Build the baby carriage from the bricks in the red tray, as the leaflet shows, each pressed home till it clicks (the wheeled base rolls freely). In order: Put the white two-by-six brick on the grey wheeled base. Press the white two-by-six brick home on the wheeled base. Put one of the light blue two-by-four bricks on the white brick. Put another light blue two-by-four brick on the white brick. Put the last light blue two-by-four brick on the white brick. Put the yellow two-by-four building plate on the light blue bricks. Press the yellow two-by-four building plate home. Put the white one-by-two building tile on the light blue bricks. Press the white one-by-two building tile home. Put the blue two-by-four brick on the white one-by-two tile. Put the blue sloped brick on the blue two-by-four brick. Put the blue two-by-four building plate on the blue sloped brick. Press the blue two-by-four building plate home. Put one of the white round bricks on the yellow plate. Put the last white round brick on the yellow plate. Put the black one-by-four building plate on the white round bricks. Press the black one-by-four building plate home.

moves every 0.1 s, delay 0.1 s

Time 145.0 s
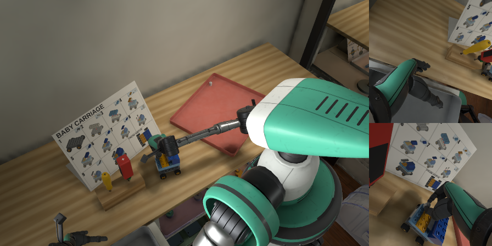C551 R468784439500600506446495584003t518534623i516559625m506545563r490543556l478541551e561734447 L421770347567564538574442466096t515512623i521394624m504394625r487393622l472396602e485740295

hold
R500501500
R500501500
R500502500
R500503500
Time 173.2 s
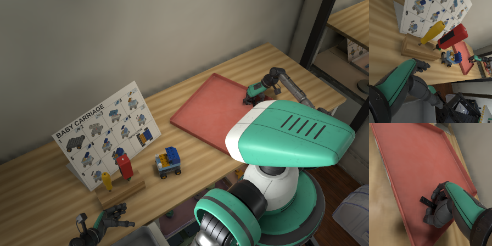C551 R589808534510599500401510497015t517526606i517568608m506544574r490540566l479539560e640757462 L445778369591526532541455421096t515512623i521394624m504394625r487393622l472396602e485767295

Rt501503500i501495500
Ri501495500
Rt500501500
Rt500502500i500496500
Rt500503500i500496501
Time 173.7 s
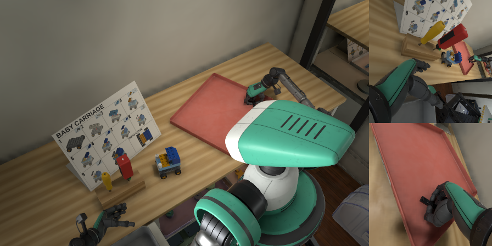C551 R589808534510599500401510497006t518531606i519560607m506544574r490540566l479539560e640757462 L445778369591526532541455421096t515512623i521394624m504394625r487393622l472396602e485767295

Rt500501500i500496501
Rt500501499i500499499
R501501500t501503498i501497498m500500497r500500498l500500498
Rr500500497l501500497
Rt500505498i501495498m500500497
Rt500505498i501494497m500500497r500500497l501501497
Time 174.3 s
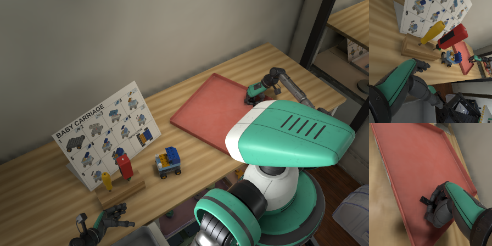C551 R589808534510599500401510497004t518533606i519559608m506544572r490541564l479539558e640757462 L445778369591526532541455421096t515512623i521394624m504394625r487393622l472396602e485767295

Rt500506498i501493497m500500497r500500497
hold
Rt500507497i501492496m500500497r500500497l500500498
R500499500
R500497500m500500497r500500497l500500498
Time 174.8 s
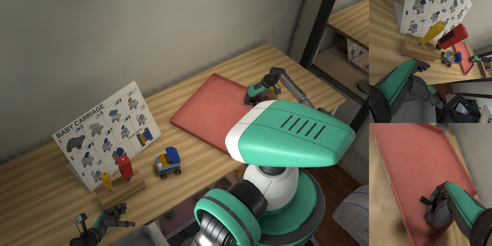C551 R589808534510599500401510497004t518533607i519559608m506544568r491540560l479540555e640757462 L445778369591526532541455421096t515512623i521394624m504394625r487393622l472396602e485767295

R500494500
R500491500m500500497r499501498l500501498
R499483499
R497475499
R491466498501500500500m500501499r500501499l500501499
